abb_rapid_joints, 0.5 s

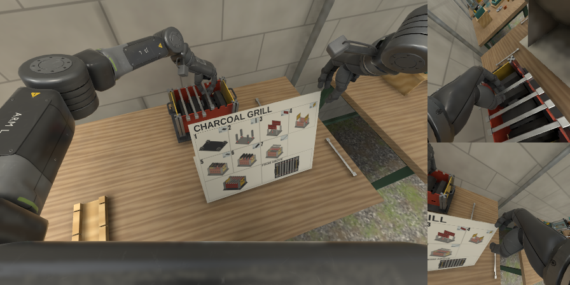R joints 113 71 -108 123 66 -70 62, 440 -300 1103, 0 0 -100, 100 -9 0, 40, tips 15 19 124, 24 75 126, 6 74 125, -10 40 66, -22 39 60. L joints 82 13 -98 46 -60 51 128, 606 26 951, 0 0 -100, -30 95 0, 4, tips 15 -35 124, 24 -54 125, 6 -54 125, -10 -43 56, -22 -42 51. Torso joints 379. Base. Head 0 58. Camera 63 -2 1456, 53 0 -85, 0 -100 0
T_ROB_R: MoveAbsJ [113.0,70.9,-108.3,123.3,65.7,-69.7,62.5], vmax, fine, tool0;
T_ROB_R: g_MoveTo 40.2;
T_ROB_R: Set_thumb [15.3,19.0,124.2];
T_ROB_R: Set_index [23.8,74.5,125.6];
T_ROB_R: Set_middle [5.9,74.0,125.2];
T_ROB_R: Set_ring [-9.9,40.2,65.8];
T_ROB_R: Set_little [-21.5,39.0,59.7];
T_ROB_L: MoveAbsJ [82.0,13.2,-97.9,46.2,-59.6,51.1,127.7], vmax, fine, tool0;
T_ROB_L: g_MoveTo 3.9;
T_ROB_L: Set_thumb [15.0,-35.3,124.0];
T_ROB_L: Set_index [24.2,-54.1,125.5];
T_ROB_L: Set_middle [5.7,-54.4,125.3];
T_ROB_L: Set_ring [-10.1,-42.5,56.0];
T_ROB_L: Set_little [-21.9,-41.6,50.6];
Set_torso [378.8];
Set_base [0.0,0.0,0.0];
Set_head [0.1,58.1];

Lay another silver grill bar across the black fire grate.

T_ROB_R: MoveAbsJ [113.0,71.0,-108.3,123.3,65.8,-69.7,62.4], vmax, fine, tool0;
T_ROB_R: g_MoveTo 40.4;
T_ROB_R: Set_thumb [15.4,18.8,124.2];
T_ROB_R: Set_index [23.8,74.6,125.6];
T_ROB_R: Set_middle [5.9,74.1,125.2];
T_ROB_R: Set_ring [-9.9,40.2,65.1];
T_ROB_R: Set_little [-21.3,38.9,59.8];
T_ROB_L: MoveAbsJ [81.3,13.0,-97.8,45.7,-59.8,50.5,127.2], vmax, fine, tool0;
T_ROB_L: g_MoveTo 0.0;
T_ROB_L: Set_thumb [17.0,-44.3,122.0];
T_ROB_L: Set_index [22.2,-48.1,123.5];
T_ROB_L: Set_middle [5.5,-50.2,123.4];
T_ROB_L: Set_ring [-10.6,-42.1,56.6];
T_ROB_L: Set_little [-21.5,-41.6,50.6];
Set_base [0.0,-0.1,0.0];
